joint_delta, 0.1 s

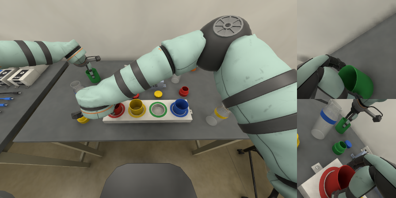R joints 122 12 -93 99 -139 90 -96, 408 159 61, 0 0 -100, 99 17 0, 53, tips 13 7 105, 17 71 105, 3 72 105. L joints 106 69 -106 88 -130 67 -115, 642 336 57, 0 0 -100, -87 -50 0, 64, tips 13 -1 105, 18 -77 105, 3 -78 105. Torso joints 192. Base. Head 0 43. Camera 174 2 441, 59 0 -81, 0 -100 0

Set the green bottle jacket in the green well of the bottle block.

R501500500501501501501499t500499500i500501500m500501500 L499499500499500499500491t500495500i500505500m500505500 B500500500
